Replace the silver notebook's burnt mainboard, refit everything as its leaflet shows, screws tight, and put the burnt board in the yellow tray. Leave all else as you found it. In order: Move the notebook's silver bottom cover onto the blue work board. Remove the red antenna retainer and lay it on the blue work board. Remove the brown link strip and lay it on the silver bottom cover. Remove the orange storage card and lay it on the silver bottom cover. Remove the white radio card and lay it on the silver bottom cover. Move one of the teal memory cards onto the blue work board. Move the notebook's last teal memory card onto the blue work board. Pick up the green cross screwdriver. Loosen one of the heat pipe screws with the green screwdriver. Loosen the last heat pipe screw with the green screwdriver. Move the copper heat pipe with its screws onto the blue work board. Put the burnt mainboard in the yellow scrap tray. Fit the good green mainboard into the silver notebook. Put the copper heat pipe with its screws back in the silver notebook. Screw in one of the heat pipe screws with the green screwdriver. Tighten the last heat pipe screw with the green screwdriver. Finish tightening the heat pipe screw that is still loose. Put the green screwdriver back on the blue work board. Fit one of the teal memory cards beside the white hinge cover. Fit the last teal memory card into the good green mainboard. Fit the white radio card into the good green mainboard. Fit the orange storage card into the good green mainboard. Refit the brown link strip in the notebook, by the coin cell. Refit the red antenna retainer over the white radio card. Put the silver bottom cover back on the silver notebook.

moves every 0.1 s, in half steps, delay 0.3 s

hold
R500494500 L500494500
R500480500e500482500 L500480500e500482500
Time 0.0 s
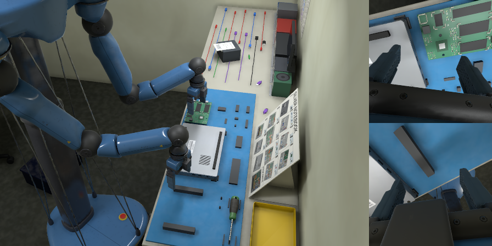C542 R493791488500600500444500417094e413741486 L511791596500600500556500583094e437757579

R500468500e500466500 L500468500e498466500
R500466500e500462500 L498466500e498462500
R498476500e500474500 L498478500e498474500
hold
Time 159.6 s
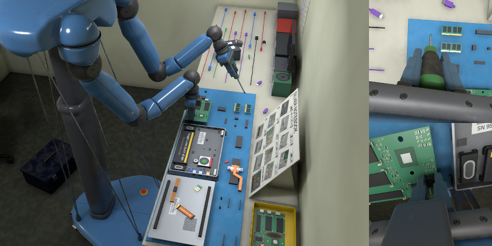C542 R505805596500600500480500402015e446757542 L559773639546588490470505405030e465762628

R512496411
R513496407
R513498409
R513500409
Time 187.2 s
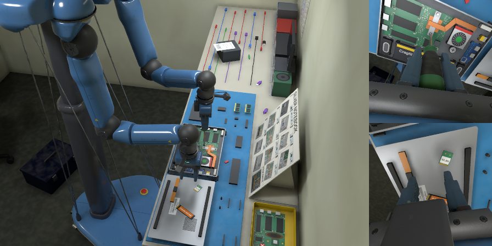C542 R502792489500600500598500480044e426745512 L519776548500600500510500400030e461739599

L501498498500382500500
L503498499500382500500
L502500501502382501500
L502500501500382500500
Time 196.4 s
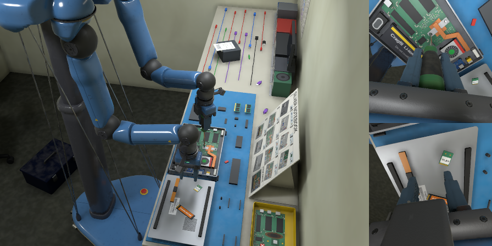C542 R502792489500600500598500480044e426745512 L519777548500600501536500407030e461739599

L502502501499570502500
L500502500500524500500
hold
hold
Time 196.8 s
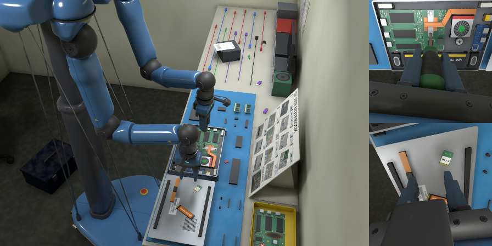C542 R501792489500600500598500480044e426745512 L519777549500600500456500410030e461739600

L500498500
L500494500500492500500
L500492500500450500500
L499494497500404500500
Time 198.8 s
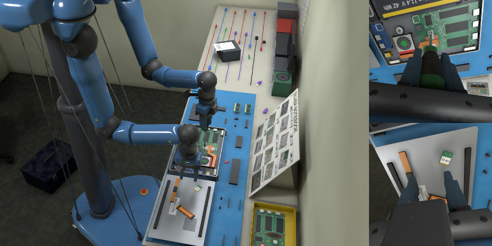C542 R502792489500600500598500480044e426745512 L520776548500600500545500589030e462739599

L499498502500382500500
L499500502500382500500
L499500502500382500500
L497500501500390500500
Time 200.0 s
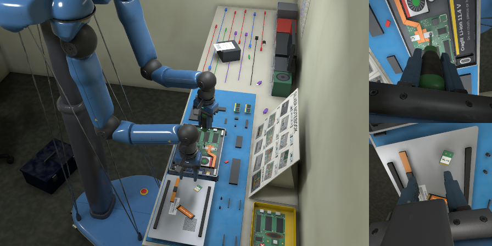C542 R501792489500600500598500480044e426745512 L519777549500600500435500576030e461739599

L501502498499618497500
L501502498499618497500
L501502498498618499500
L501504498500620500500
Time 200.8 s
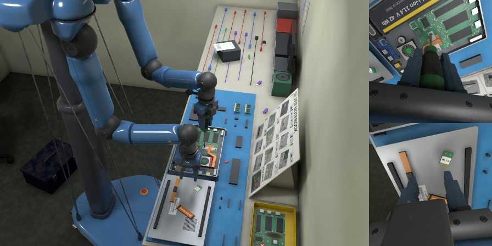C542 R501792490500600500598500480044e426745512 L519777548499600500583500556030e462739599

L500504500498620499500
L498504499498620499500
L498502499498620499500
L500502500500620500500
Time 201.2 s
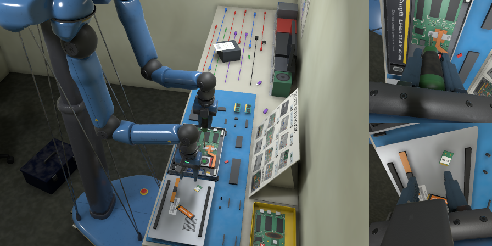C542 R501792490500600500598500480044e426745512 L519777548500600501596501471030e461739599

L500504500500618500500
L499504502498618499500
L499504502498618499500
L499504502499612502500
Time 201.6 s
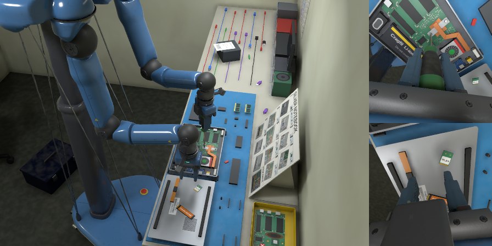C542 R502792489500600500598500480044e426745512 L519777548500600501536501407030e461739599

L500502500499570502500
L500502500500526500500
hold
hold
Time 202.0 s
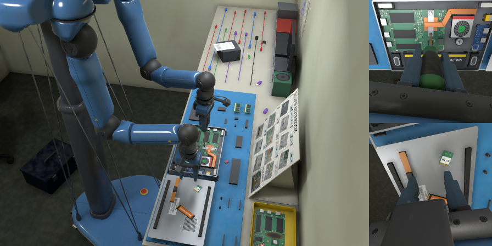C542 R502792490500600500598500480044e426745512 L519777549500600500456500410030e461739600

L500498500
L500494500500490500500
L500492500499450502500
L501496498499406502500
L499498497500386500500
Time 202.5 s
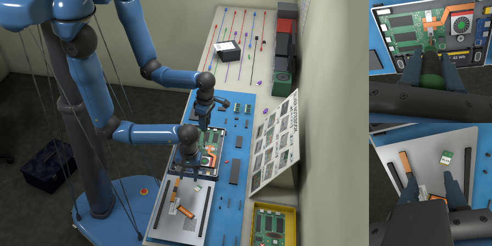C542 R502792489500600500598500480044e426745512 L519777549501600500452501412030e461740600

L499498497501382498500
L498498499500382500500
L500498500500382500500
L503500499500382500500
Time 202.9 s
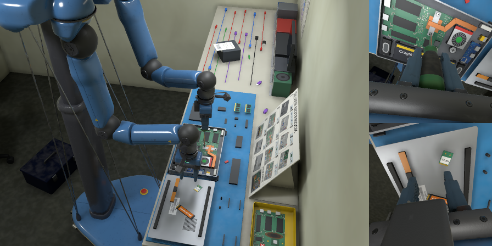C542 R502792489500600500598500480044e426745512 L519777548500600500510500400030e461739599

L501500498500382500500
L501498498500382500500
L502498501500382500500
L502500501500382500500
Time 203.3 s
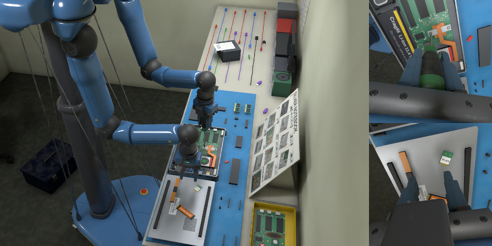C542 R502792489500600500598500480044e426745512 L519777548500600500584500445030e461739599

L502500501500382500500
L502498501500382500500
L502498501500382500500
L499498502500382500500
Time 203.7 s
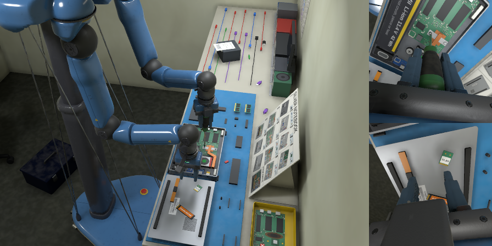C542 R502792489500600500598500480044e426745512 L519777548500600500595500531030e462739599

L499500502500382500500
L499500502500382500500
L499498502500382500500
L499498502498382499500
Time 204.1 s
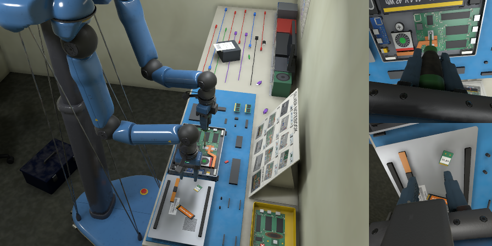C542 R502792489500600500598500480044e426745512 L520777548500600500535500594030e462739599

L499500502498382499500
L499500502500382500500
L497500501500390500500
L497504501500432500500
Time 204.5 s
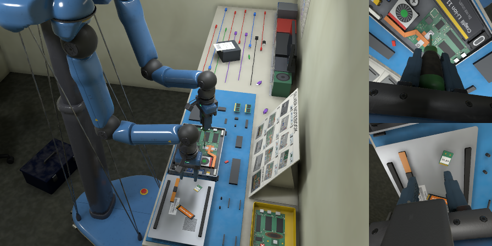C542 R502792489500600500598500480044e426745512 L520777548500600500448500586030e462739599

L499508502500484500500
L500506500500546500500
L503504499500594500500
L503504499500616500500
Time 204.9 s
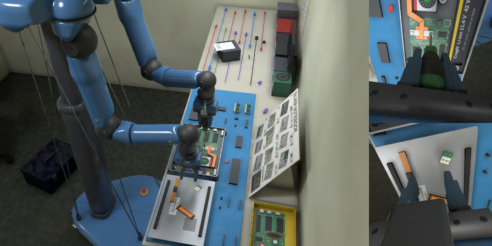C542 R502792489500600500598500480044e426745512 L519777549500600500404500529030e461739600

L503504499500618500500
L501504498501618498500
L501504498499620497500
L501502498498620499500
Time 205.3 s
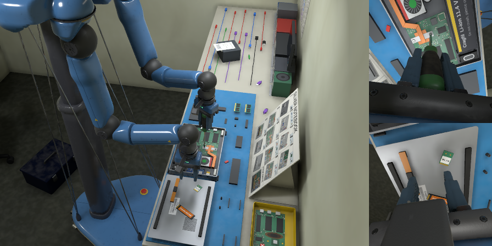C542 R501792489500600500598500480044e426745512 L519777549499600500443500582030e462739599

L501502498500620500500
L501504498500620500500
L501504498498618499500
L501504498498620499500
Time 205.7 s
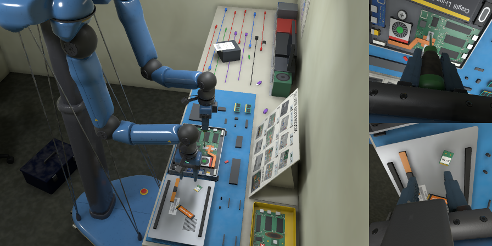C542 R501792490500600500598500480044e426745512 L519778548499600500529500596030e462739599

L499504497499620497500
L499502497499618497500
L500502500498618499500
L500504500498620499500
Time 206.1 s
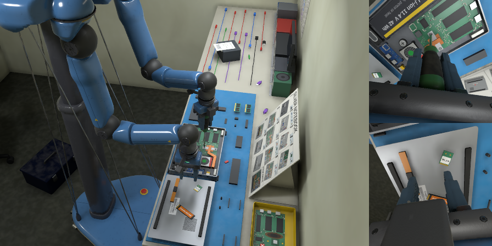C542 R501792490500600500598500480044e426745512 L519778548499600500593501536030e462739599

L498504499498620499500
L498504499498620499500
L500504500498618499500
L500502500498618499500
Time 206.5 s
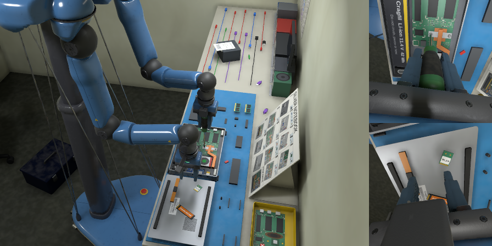C542 R502792489500600500598500480044e426745512 L519778548500600501592501460030e461739599

L500502500500620500500
L500504500500620500500
L501504503497612501500
L501504503497570501500
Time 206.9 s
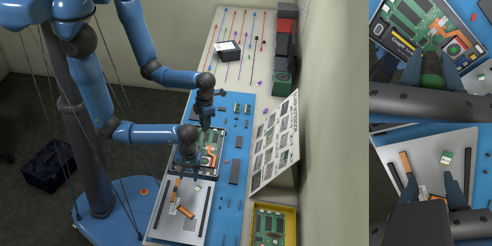C542 R502792490500600500598500480044e426745512 L519778548500600501526500404030e461739599

hold
L498502499500504500500
hold
hold
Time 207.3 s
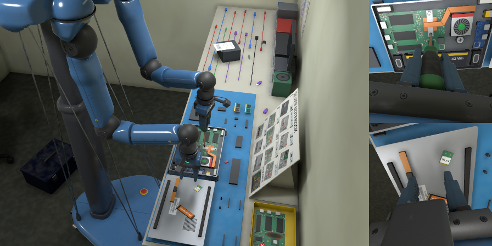C542 R501792489500600500598500480044e426745512 L519778549500600500453500412030e461739600

L500494500
L500488500
L500484500
L500488500500492500500
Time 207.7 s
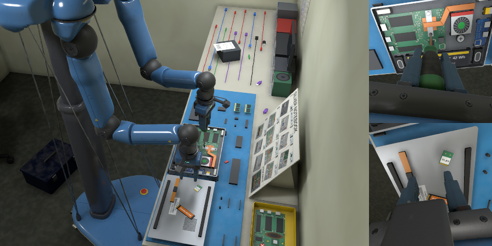C542 R502792489500600500598500480044e426745512 L519778549500600500452500412030e461739600

L505494498500454500500
L511496496500412500500
L513498495500394500500
L513500495500392500500
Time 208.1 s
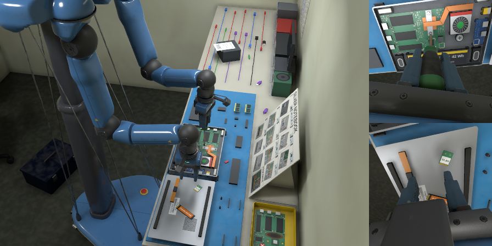C542 R502792489500600500598500480044e426745512 L519775549500600500454500411030e461739599

L512500497500392500500
L512498497500390500500
L512498497500390500500
L512500497500392500500
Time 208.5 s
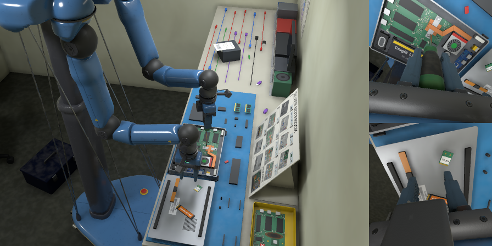C542 R502792489500600500598500480044e426745512 L521775548500600500526500403030e463738598

L514500498500390500500
L514500498500390500500
L514498498500392500500
L514498498500392500500
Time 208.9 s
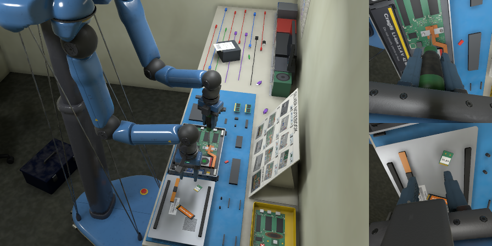C542 R502792489500600500598500480044e426745512 L524775547500600500589500454030e465737597

L514500498500390500500
L514500498500390500500
L513498499500392500500
L513498499500390500500
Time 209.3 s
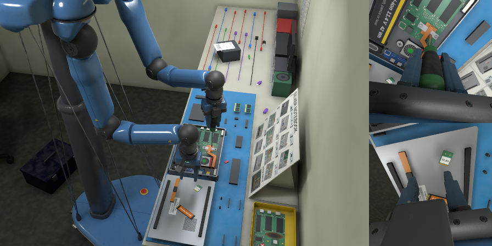C542 R502792489500600500598500480044e426745512 L528775546500600500590500544030e468736595

L513498499500390500500
L512500499500390500500
L506500501500390500500
L502500501498390499500
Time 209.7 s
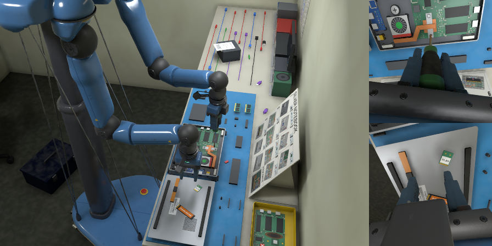C542 R502792489500600500598500480044e426745512 L531775546500600500538500593030e470735594

L499502502498392499500
L497502501500400500500
L497500501500436500500
hold
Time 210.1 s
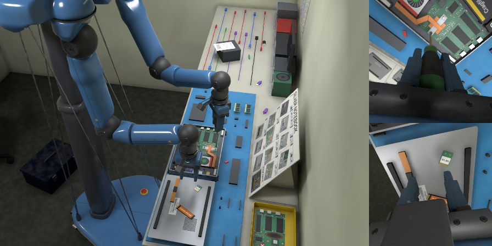C542 R502792489500600500598500480044e426745512 L532776546500600500448500585030e471734594

L500500500500496500500
hold
hold
L497500501500454500500
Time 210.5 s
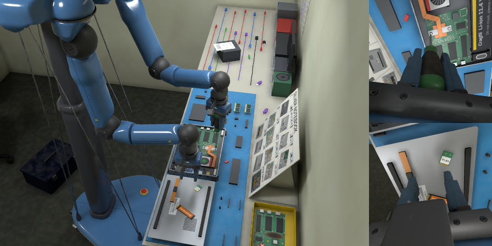C542 R502792489500600500598500480044e426745512 L532776546500600499419500559030e471735594

L497502501500416500500
L497506501500440500500
L500508500500486500500
L500506500500546500500
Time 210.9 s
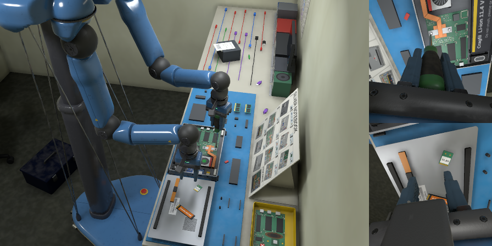C542 R502792489500600500598500480044e426745512 L532776546500600500408500538030e470735595

L502504501500594500500
L503504499500616500500
L503502499500620500500
L501502498500618500500
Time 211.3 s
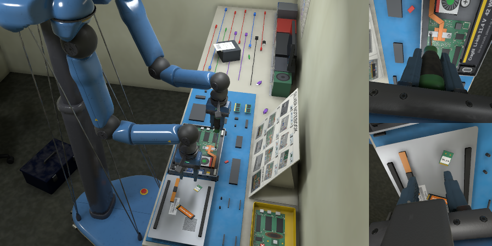C542 R501792489500600500598500480044e426745512 L532777546500600500407500536030e470735595

L501502498501620498500
L501502498501620498500
L501502498498618499500
L501502498500618500500
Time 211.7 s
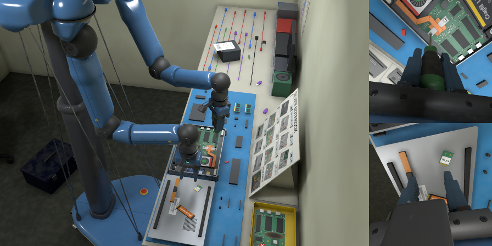C542 R502792489500600500598500480044e426745512 L532777546499600500469500595030e471734594

L501502498500620500500
L501502498498620499500
L498502499498618499500
L498502499498618499500
